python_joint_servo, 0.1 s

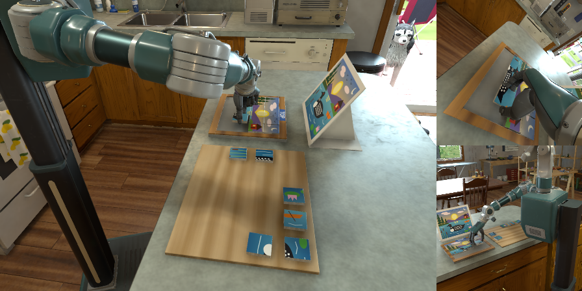R joints 85 37 -109 97 91 -33 -12, 521 -3 977, -1 -1 -100, 35 94 -1, 46, tips 15 14 125, 24 75 125, 6 75 125, -10 42 57, -22 41 52. Torso joints 822. Base. Camera 286 -835 1472, 15 80 -58, 98 -20 -2
arm.servo_j([1.491, 0.648, -1.909, 1.701, 1.591, -0.575, -0.216])
arm.gripper.move(0.046)
arm.move_thumb(0.015, 0.014, 0.125)
arm.move_index(0.024, 0.075, 0.125)
arm.move_middle(0.006, 0.075, 0.125)
arm.move_ring(-0.010, 0.042, 0.057)
arm.move_little(-0.022, 0.041, 0.052)
torso.move(0.822)
base.move(0.000, 0.000, 0.000)

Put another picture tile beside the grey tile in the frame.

arm.servo_j([1.468, 0.651, -1.907, 1.688, 1.596, -0.565, -0.249])
arm.gripper.move(0.031)
arm.move_thumb(0.016, 0.024, 0.124)
arm.move_index(0.024, 0.070, 0.125)
arm.move_middle(0.006, 0.071, 0.124)
arm.move_little(-0.021, 0.041, 0.052)
